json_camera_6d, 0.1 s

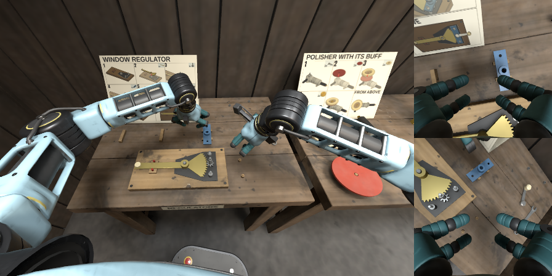R 122 -1 531, -17 23 96, 63 -72 28, 37, tips 19 -26 111, 19 27 111, -19 26 110, -19 -26 110. L -60 -63 653, 4 32 95, 99 13 -9, 40, tips 19 28 112, 19 -28 112, -19 -28 112, -19 28 112. Base. Camera 1370, 0 -63 -77
{"right": {"position": [0.122, -0.001, 0.531], "rotation": [-0.755, -0.655, 0.025, 0.634, -0.720, 0.281], "gripper": 0.037, "thumb": [0.019, -0.026, 0.111], "index": [0.019, 0.027, 0.111], "middle": [-0.019, 0.026, 0.110], "ring": [-0.019, -0.026, 0.110]}, "left": {"position": [-0.060, -0.063, 0.653], "rotation": [0.146, -0.938, 0.316, 0.988, 0.125, -0.085], "gripper": 0.040, "thumb": [0.019, 0.028, 0.112], "index": [0.019, -0.028, 0.112], "middle": [-0.019, -0.028, 0.112], "ring": [-0.019, 0.028, 0.112]}, "base": [0.000, 0.000, 0.000]}

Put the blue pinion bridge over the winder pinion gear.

{"right": {"position": [0.183, -0.019, 0.536], "rotation": [-0.677, -0.732, 0.078, 0.731, -0.657, 0.184], "gripper": 0.036, "thumb": [0.019, -0.027, 0.111], "index": [0.019, 0.027, 0.111], "middle": [-0.019, 0.026, 0.111], "ring": [-0.019, -0.026, 0.111]}, "left": {"position": [-0.013, -0.042, 0.677], "rotation": [0.022, -0.900, 0.436, 1.000, 0.019, -0.011], "gripper": 0.040, "thumb": [0.019, 0.028, 0.113], "index": [0.019, -0.028, 0.112], "middle": [-0.019, -0.028, 0.113], "ring": [-0.019, 0.028, 0.113]}, "base": [0.000, 0.000, 0.000]}
